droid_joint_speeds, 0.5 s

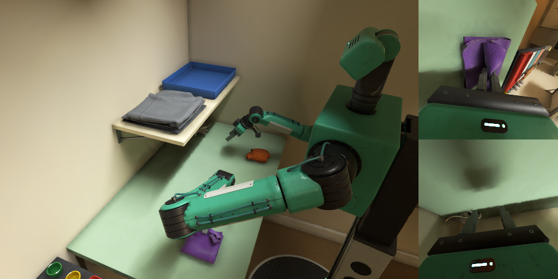R joints 13 35 -16 109 30 -72 16, 621 -311 112, 61 11 -79, -17 99 1, 50. L joints 66 31 -109 108 59 -115 96, 423 251 50, -5 72 -69, -15 68 72, 7. Torso joints 729. Base. Camera 63 836 953, 43 -71 -56, -85 -53 2

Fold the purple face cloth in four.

[0.00, 0.00, 0.00, 0.00, 0.00, 0.00, 0.00, 0.54, 0.04, -0.11, -0.11, -0.11, 0.09, -0.02, 0.05, 0.96, 0.002, 0.000, 0.000, 0.000]
